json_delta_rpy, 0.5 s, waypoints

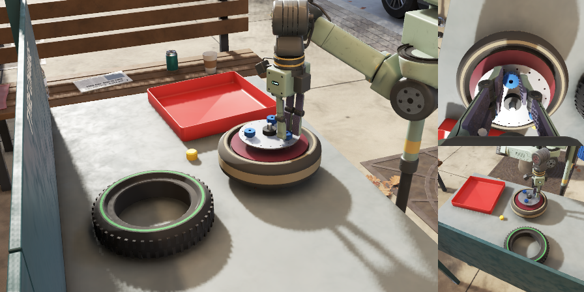R 594 35 1010, 0 0 -100, 90 44 0, 23. Camera 1036 962 1547, -25 -83 -49, -95 31 -4

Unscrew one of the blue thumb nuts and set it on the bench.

{"arm": {"position": {"x": 0.1, "y": 0.0, "z": -0.1}, "rotation": {"roll": 0.0, "pitch": 0.0, "yaw": 68.5}, "grip": 0.13}}
